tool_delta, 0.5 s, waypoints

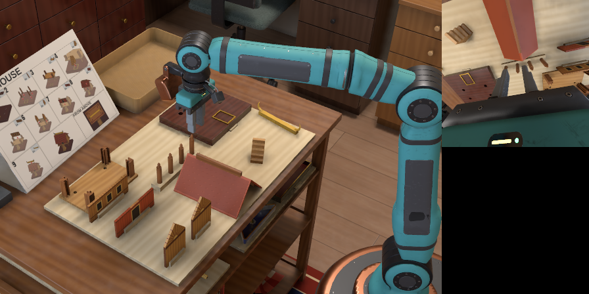R -42 1063 1351, 0 100 0, -56 0 -83, 28. Base. Camera 2116, 1 64 76, 100 -2 0

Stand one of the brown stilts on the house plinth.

R446446587500500499500 B500500500
